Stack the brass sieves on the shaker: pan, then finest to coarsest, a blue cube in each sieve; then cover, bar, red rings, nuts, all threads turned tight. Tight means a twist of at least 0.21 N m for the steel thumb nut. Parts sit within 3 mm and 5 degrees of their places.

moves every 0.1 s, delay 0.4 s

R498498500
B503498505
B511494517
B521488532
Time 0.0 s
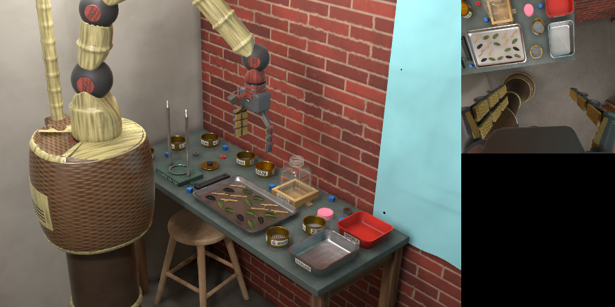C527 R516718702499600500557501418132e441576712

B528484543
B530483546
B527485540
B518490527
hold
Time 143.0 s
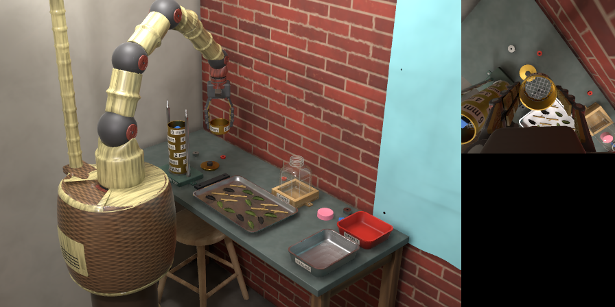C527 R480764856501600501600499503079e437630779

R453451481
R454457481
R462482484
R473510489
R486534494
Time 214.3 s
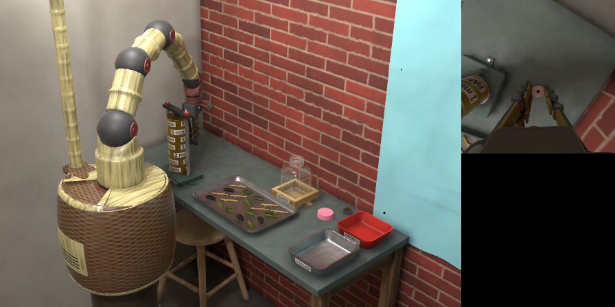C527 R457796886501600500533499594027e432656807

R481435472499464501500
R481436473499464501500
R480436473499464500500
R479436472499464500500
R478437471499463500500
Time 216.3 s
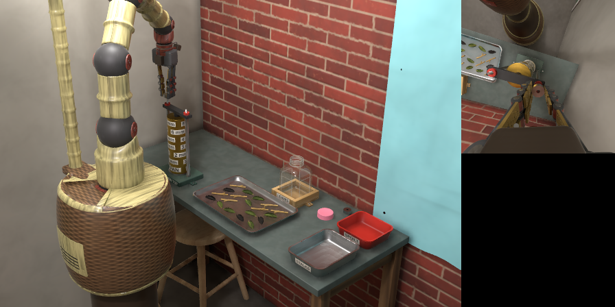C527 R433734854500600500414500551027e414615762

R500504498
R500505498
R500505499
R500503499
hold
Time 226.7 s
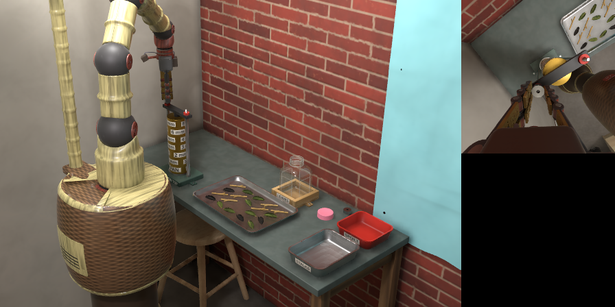C527 R433738854500600500493500400027e414616764

R499497498500565501500
R499497498500560500500
R499497498500539500500
R499497498500517501500
R500498499
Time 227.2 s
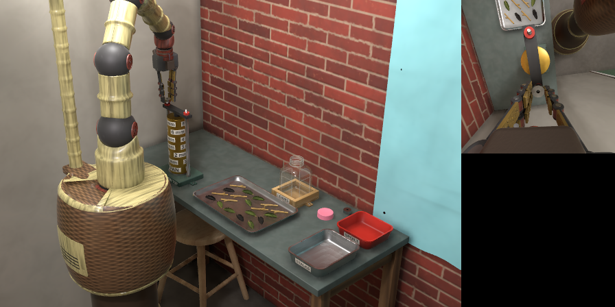C527 R433738854500600500407500463027e414616764

hold
hold
hold
hold
R499498498500475499500
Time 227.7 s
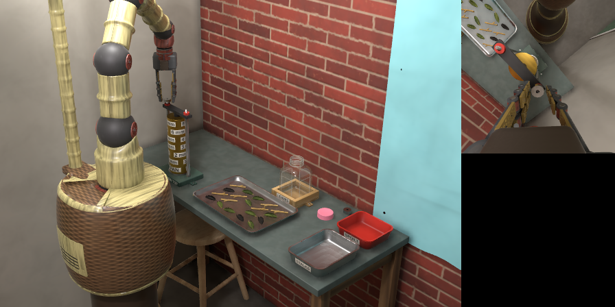C527 R433738854499600500400499498037e414617764

R500498498500450499500
R500498498500436500500
R500498498500436500500
R500498498500435500500
R500498498500435500500
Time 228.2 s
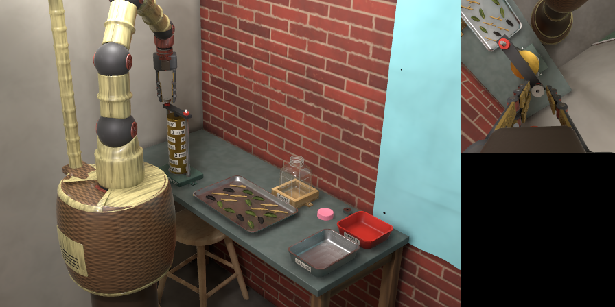C527 R433738854500600499406500466037e414617764

R500498498500435500500
R500499499500436500500
R500499499500436500500
R500498499500436500500
R500498498500435499500
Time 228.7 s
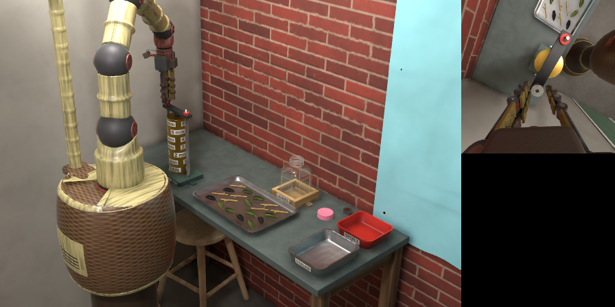C527 R433738854500600500489500401037e414616764

R500498498500435499500
R500498498500435500500
R500498498500436500500
R500498498500436500500
R500499498500435499500
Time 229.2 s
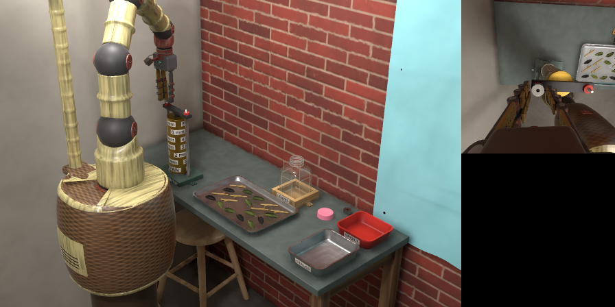C527 R433738854500600500585500447037e414616764

R500498499500435499500
R500498499500435500500
R500498499500436500500
R500499498500436500500
R500499498500436499500
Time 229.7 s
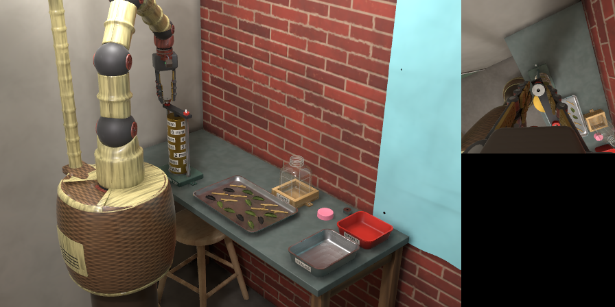C527 R433738854500600500585500553037e414616764

R500498498500435499500
R500498498500435500500
R500498498500435500500
R500499499500436500500
R499499499500440500487
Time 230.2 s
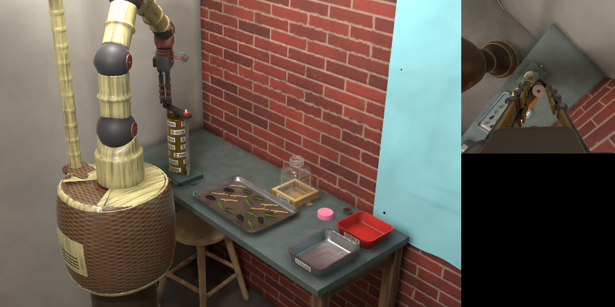C527 R433738854500600500489500599037e414616764

R499499498500460500500
hold
hold
hold
hold
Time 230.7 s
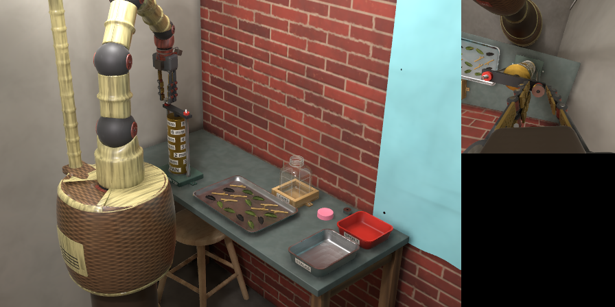C527 R433739854500600499410500544037e414617764

hold
R500498499500500500494
R500498499500504500500
R500498498500525500500
R500498498501548500500
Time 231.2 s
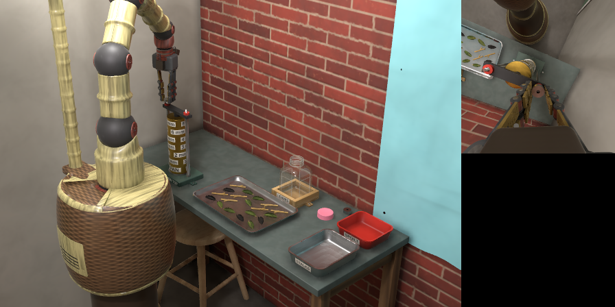C527 R433739854500600500409500542028e414617764

R500498498501561500500
R501498498500564500500
R501498498500565501500
R501498497500565501500
R500498497500565500500
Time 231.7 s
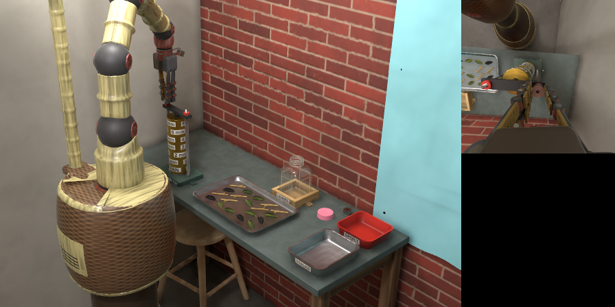C527 R432739854500600500444500583028e414616764

R500498497500565500500
R500498497500564500500
R500498496500564501500
R500498496500565501500
R499498497500565501500
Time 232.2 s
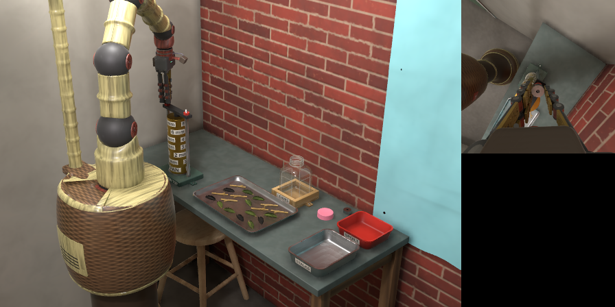C527 R433739854500600500551499586028e414616764

R499498497500565501500
R499498497500565501500
R499498497500565501500
R499498497500564501500
R499498497500564501500
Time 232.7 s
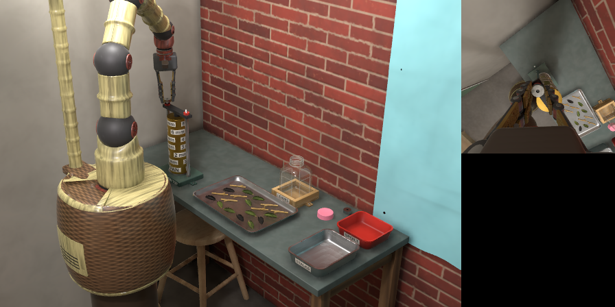C527 R433739854501600501600499492027e414616764

R499497498500565501500
R499497498500565501500
R499497498500565501500
R499497498501565501500
R500497498501565500500
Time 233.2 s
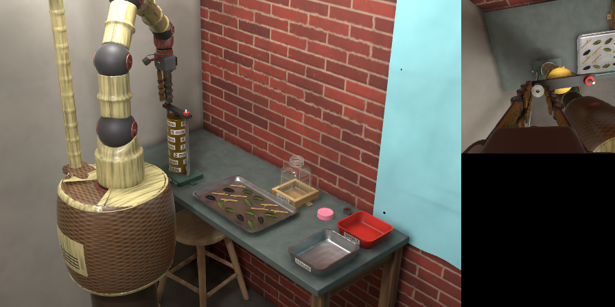C527 R433739854501600500536500407027e414617764

R500497498501564500500
R500497498500564500510
R500497498501565500500
R500497498501561500500
R500497497501540500500
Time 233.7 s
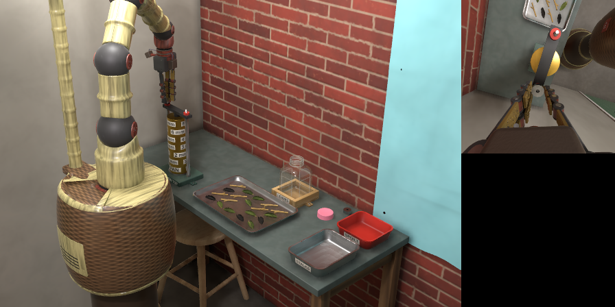C527 R433739854500600499432500427027e414617764

R500497497500517500500
hold
hold
hold
hold
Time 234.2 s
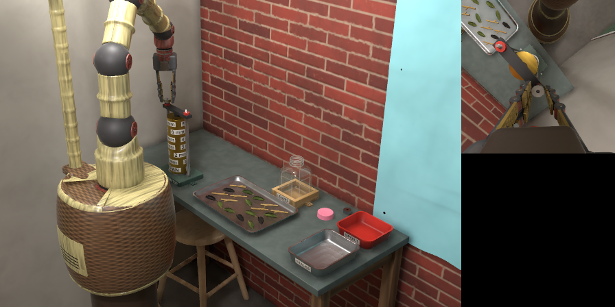C527 R433738854500600500400500498037e414616764

hold
R500498498500477500500
R500498499500453500500
R500498499500441500500
R500498499500440500500
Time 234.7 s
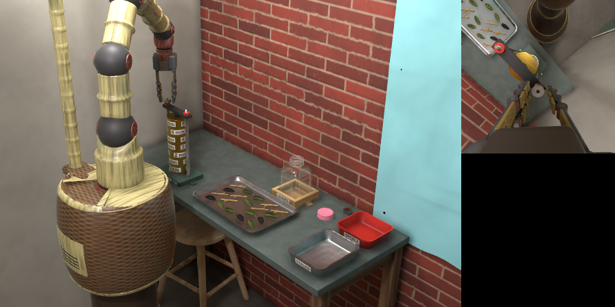C527 R433739854500600500400500498038e414617764

R500498498500440500500
R500498498500440500500
R500499498500440500500
R500499498500440499500
R500498498500440499500
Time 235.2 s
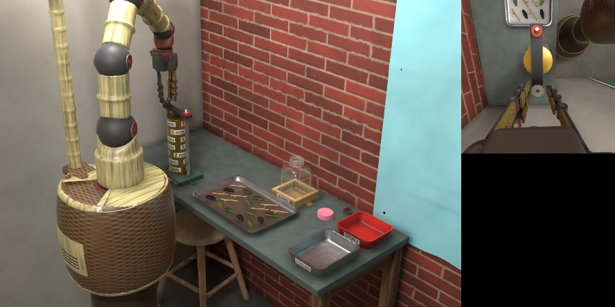C527 R433738854500600500441500419037e414617764

R500498498500440500500
R500498498500440500500
R500499499500440500500
R500498499500440499500
R500498499500440499500
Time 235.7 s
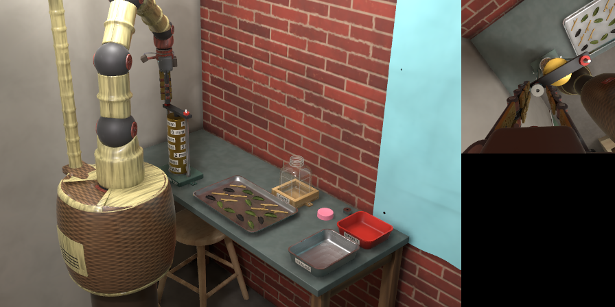C527 R433739854500600500530500405037e414617764

R500498498500440500500
R500498498500440500500
R500498498500440500500
R500498498500440499500
R500498498500440499500
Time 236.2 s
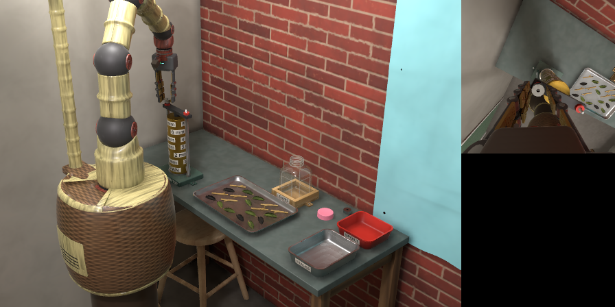C527 R433739854500600500599500488037e414616764

R500498499500440499500
R500499499500440500500
R500499499500440500500
R500498498500440500500
R500498498500440499500
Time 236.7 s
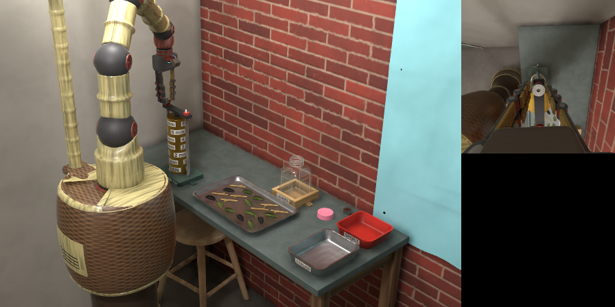C527 R433738854500600500560500580038e414616764

R500498498500440499500
R499499498500440500500
R500499499500440500500
R500499499500444500486
R500499498500463500500
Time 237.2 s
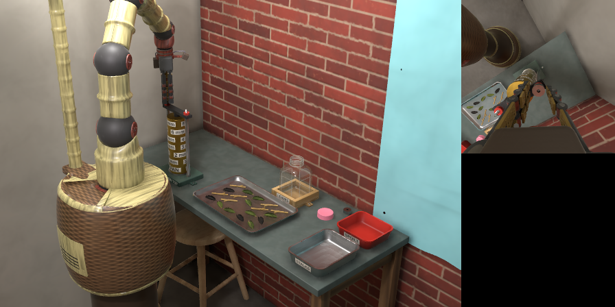C527 R433739854500600500471500596037e414616764

R500498498500484500500
R500498498
hold
hold
hold
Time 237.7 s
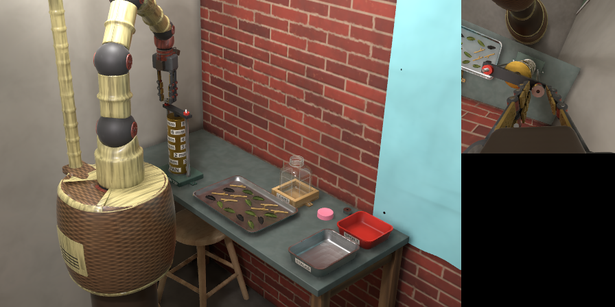C527 R433739854500600500409500541037e414617764

hold
R500498498500504500495
R500498498500525500500
R500498498500548500500
R501498498501562500500
